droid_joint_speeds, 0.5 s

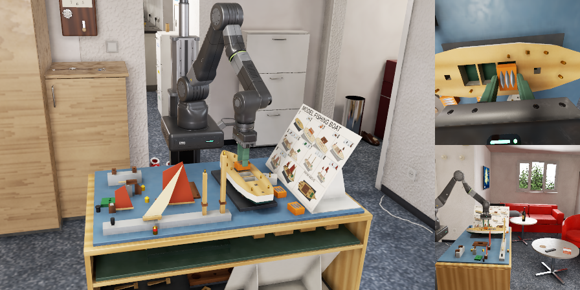R joints -16 46 83 0 51 102, 580 83 124, 0 0 -100, -100 -7 0, 35. Torso joints 480. Base. Camera 1912 -375 713, -90 24 -35, 25 97 3

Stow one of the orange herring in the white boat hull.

[0.01, 0.03, 0.01, 0.00, -0.04, 0.01, 0.77, 0.000, 0.000, 0.000, 0.000]
